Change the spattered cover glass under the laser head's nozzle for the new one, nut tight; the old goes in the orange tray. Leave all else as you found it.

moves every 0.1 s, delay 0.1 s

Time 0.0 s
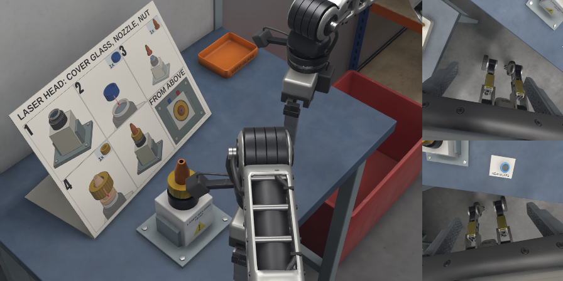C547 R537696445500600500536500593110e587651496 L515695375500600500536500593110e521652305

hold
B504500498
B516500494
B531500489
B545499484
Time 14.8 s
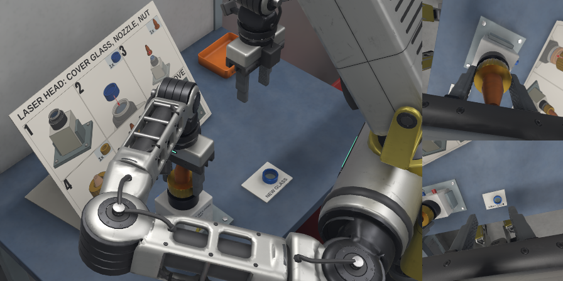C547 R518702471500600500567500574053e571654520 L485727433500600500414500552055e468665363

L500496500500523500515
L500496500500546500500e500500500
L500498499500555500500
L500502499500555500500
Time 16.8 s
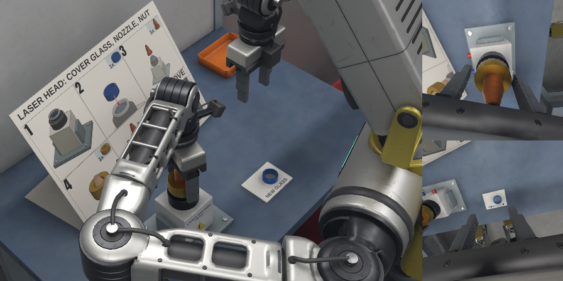C547 R519702471500600500567500574053e571654520 L485726433501600500537500407070e467674363

L500500500500555501500
L500501500500555500500
L500500500500555500500e500501500
L500500500500548500473
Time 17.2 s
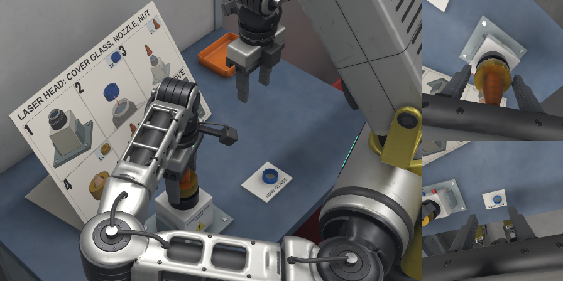C547 R518702471500600500567500574053e571654520 L485727433500600500447500415070e467675363

L500500500500509500500
L500500500500467500500
L500500500500448500500e500496499
L500500500500445500500
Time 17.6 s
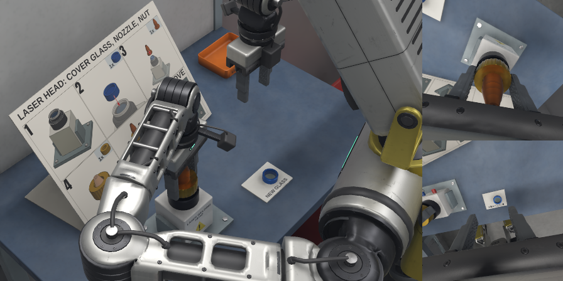C547 R518702471500600500567500574053e571653520 L485727433500600500471500404056e467674363

L500500500500445500500
L500499500500445500500e500497499
L500499500500445500500
L500499500500445500500e500496499
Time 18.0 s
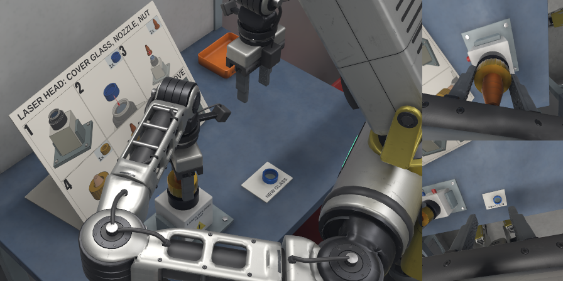C547 R519702471500600500567500574053e571653520 L485726433500600500551500414056e467673363

L500499500500444500500
L500499500500444500500e501494501
L500499500500445500500
L500498500500445500500
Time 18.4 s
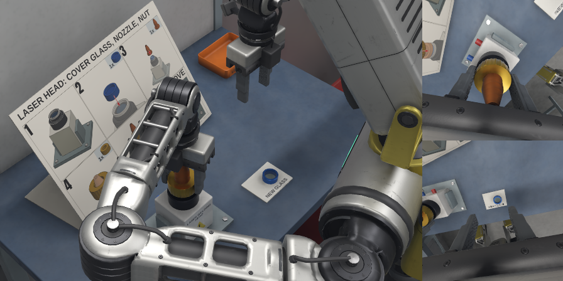C547 R519703471500600500567500574053e571654520 L485726433500600500598500481056e467671363

L500498500500445500500
L500498500500445500500e501493500
L500498500500445500500
L500498500500445500500
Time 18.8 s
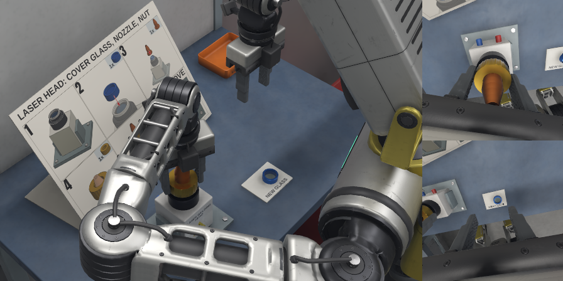C547 R519702471500600500567500574053e571654520 L485726433500600500586500551056e467670363

L500498500500445500500
L500497500500445500500e501492500
L500497500500445500500
L500497500500445500500
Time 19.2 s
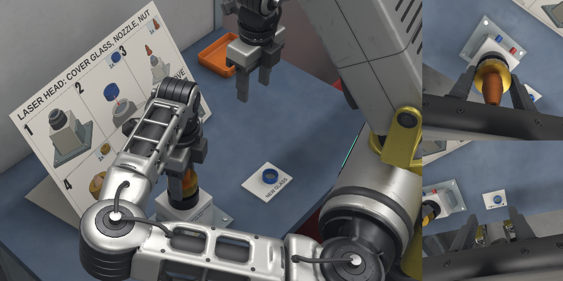C547 R518702471500600500567500574053e571653520 L485726433500600500510500600056e468668363

L500497500500445500500e501494499
L500497500500445500500
L500497500500444500500e502491501
L500497500500448500500
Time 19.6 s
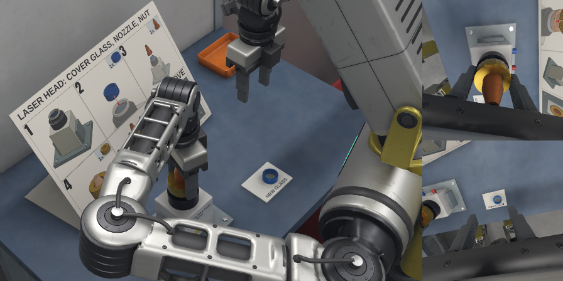C547 R518702471500600500567500574053e571654520 L485726433500600500441500580056e468666363

L500497500500468500500
L500497500500489500500
hold
hold
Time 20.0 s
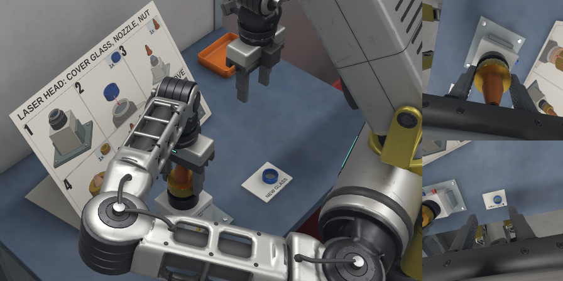C547 R518702471500600500567500574053e571653520 L485726433500600500414500551056e468664363

L500497500500521500514
L500497500500543500500
L500499499500550500500
L500502499499551500500e499504499
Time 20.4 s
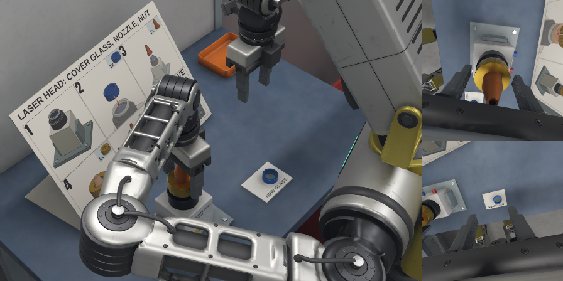C547 R519702471500600500567500574053e571653520 L485725433500600500450500587070e468666363

L500501500499551500500
L500501500500550500500
L500501500500550500500e499504499
L500500500500551500500
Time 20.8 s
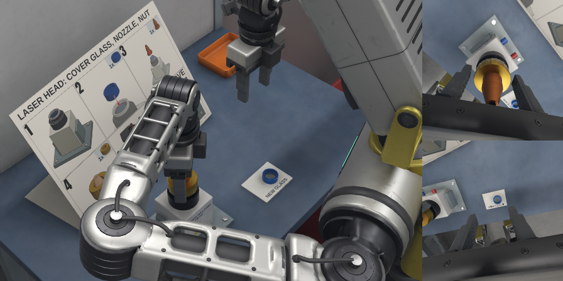C547 R519702471500600500567500574053e571653520 L485726433500600500524500597070e467668363

L500500500500551500500
L500501500500551500500
L500501500500551500500e500502500
L500500500500550500500
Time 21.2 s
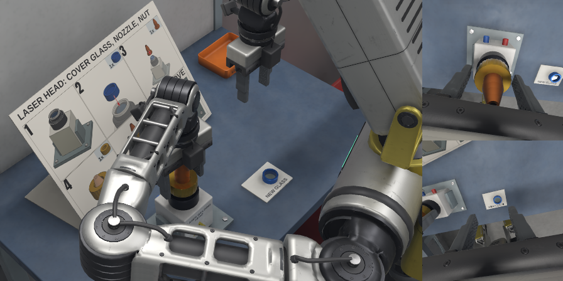C547 R519703471500600500567500574053e571653520 L485726433500600500580500560070e467670363

L500500500500550500500
L500500500500551500500
L500501500500551500500e500501501
L500501500500550500500
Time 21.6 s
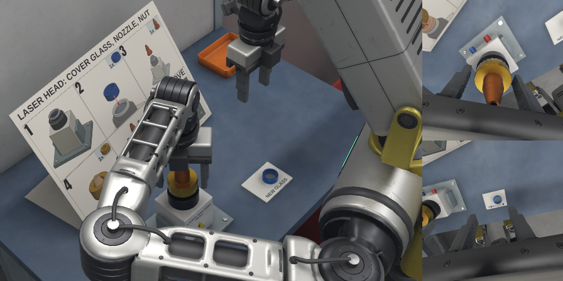C547 R518702471500600500567500574053e571654520 L485726433500600500598500478070e467671363

L500500500500550500500
L500500500500551500500
L500500500500551501500
L501501500500550501500e500501501
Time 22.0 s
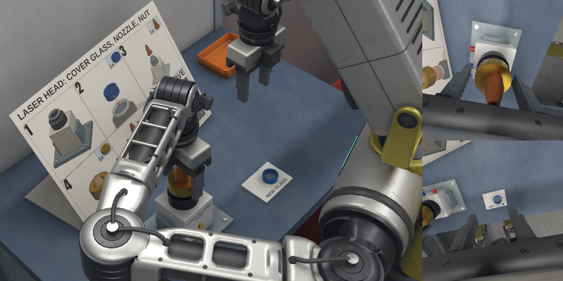C547 R519702471500600500567500574053e571654520 L485726433500600500555500417070e467673363

L501501500500550500500
L500500500500551500500
L499500500500551500500
L499500500500543500473e500500500
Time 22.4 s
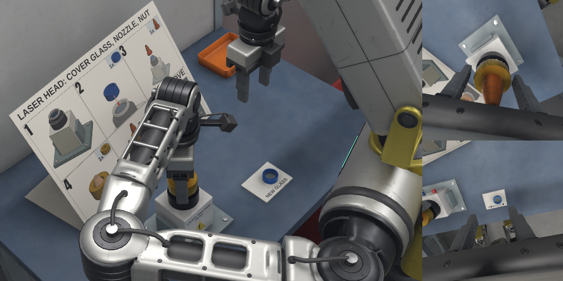C547 R519702471500600500567500574053e571653520 L485726433500600500491500400070e467674363

L500500500500508500500
L500500500500470500500
L500500500500452500500
L500500500500449500500e500495498
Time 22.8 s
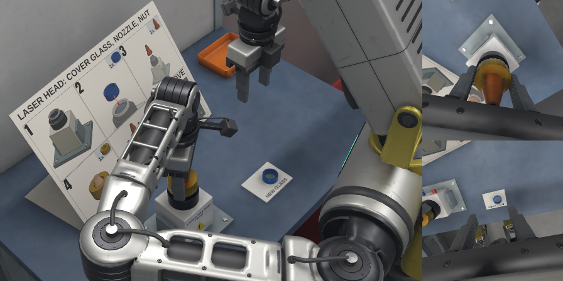C547 R519702471500600500567500574053e571653520 L485726433500600500506500400055e467674363

L500499500500449500500
L500499500500449500500
L500499500500449500500
L500499500500450500500e501494501
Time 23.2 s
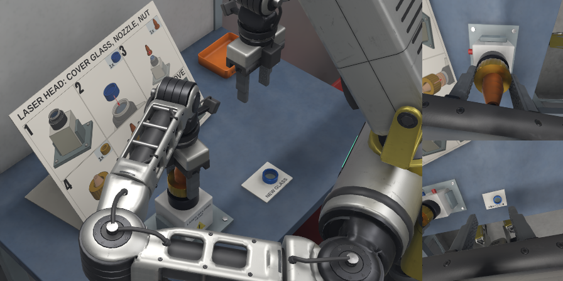C547 R519702471500600500567500574053e571653520 L485726433500600500574500433055e467673363

L500499500500450500500
L500499501500449500500
L500498501500449500500
L500498501500449500500
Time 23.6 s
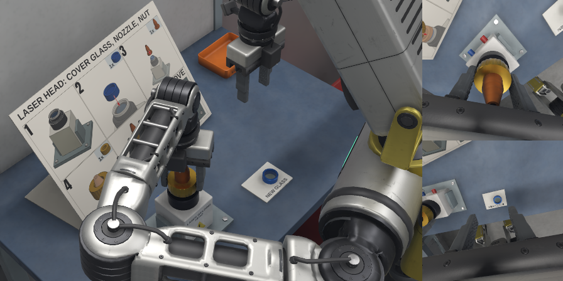C547 R518702471500600500567500574053e571654520 L485726433500600500600500503055e467671363

L500498501500449500500e501493501
L500498501500450500500
L499498501500450500500
L499498500500449500500
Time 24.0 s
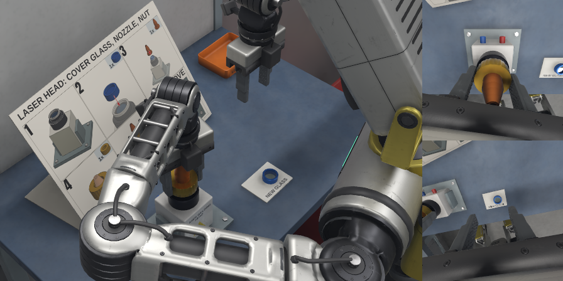C547 R519702471500600500567500574053e571653520 L485726433500600500577500564055e467670363

L499498500500449500500e501493500
L499497500500449500500
L499497500500449501500
L499497500500449501500
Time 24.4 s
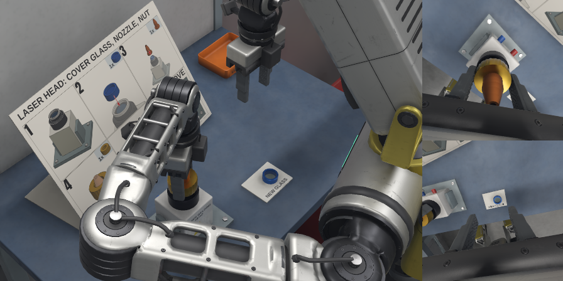C547 R519702471500600500567500574053e571653520 L485726433500600500500500600055e468668363

L499497500500449500500e502491501
L500497500500449500500
L500499500500450500500
L500499500500454500500
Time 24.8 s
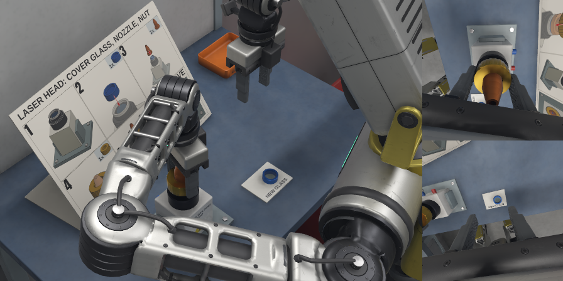C547 R519702471500600500567500574053e571653520 L485725433500600500438500578055e468665363

L500499500500471500500
L500499500500489500500
hold
hold
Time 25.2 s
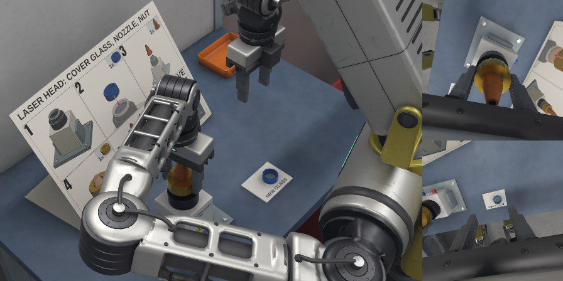C547 R519702471500600500567500574053e571653520 L485725433500600500414500551055e468664363

L500493500
L500485500
L500474500
R499500499 L500464499
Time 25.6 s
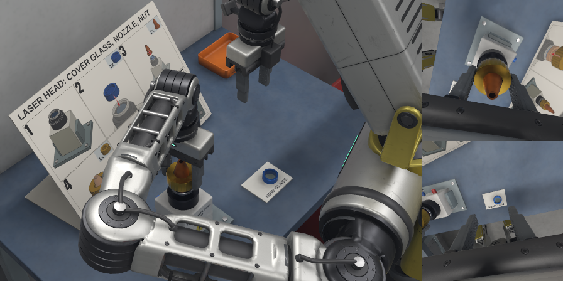C547 R518702471500600500567500574053e571653520 L485721433500600500414500551055e468663363

R494501493 L499459498e506479497
R487501485 L497460494e506479494
R479502476 L491470482
R472503469 L485483470
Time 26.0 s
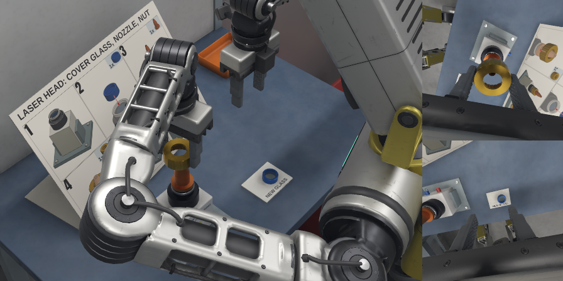C547 R513703465500600500567500574053e563652517 L483703429500600500414500551055e471654358

R469504465e461492474 L480495462
R469503464 L477501458
R469503465 L477504456
R469503465 L478505456
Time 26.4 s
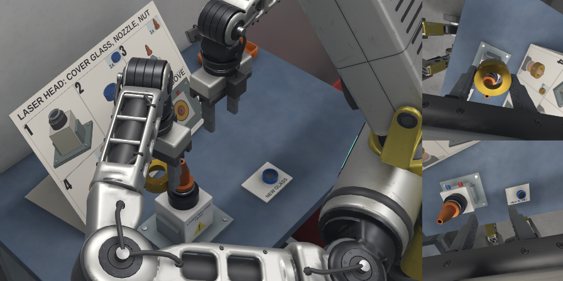C547 R501704451500600500567500574053e550649507 L475702414500600501414500551055e471656345

R469503466 L478505456
R471503468 L478504459e511509462
R477503474 L482502466e510507472
R484502481 L488501476e508505480
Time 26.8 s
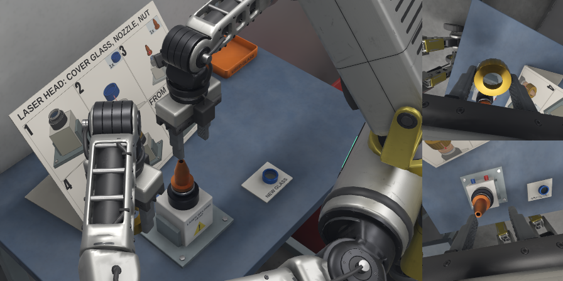C547 R488706437500600500567500574053e536650493 L465705395500600500414500551055e474662326

R492501491 L494501488
hold
R500500501
R500500500
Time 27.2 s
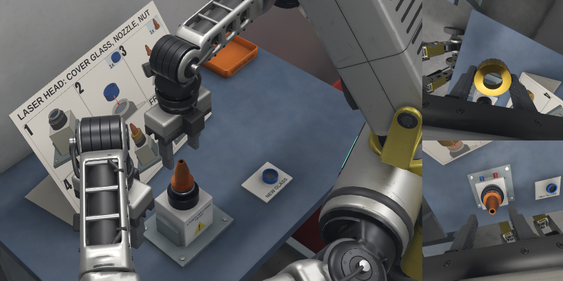C547 R485706433500600500567500574053e532651488 L463705391500600500414500551055e476663321

R500501500
R500509500
R500519501
R500527500e497509502
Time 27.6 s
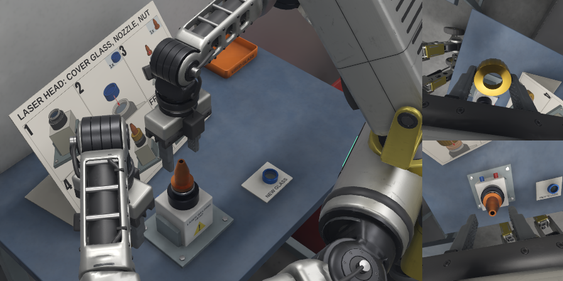C547 R485709433500600500567500574053e532652488 L463705391500600500414500551055e476663321

R500531500e496510501
R500525500
R500516500
R500508500
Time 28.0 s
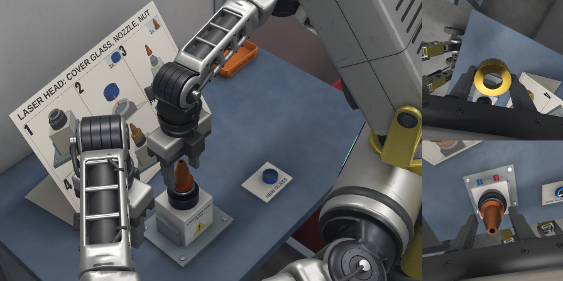C547 R485721433500600500567500574053e530657489 L463705391500600500414500551055e476663321

hold
R500500500
R500499500500500500464
hold
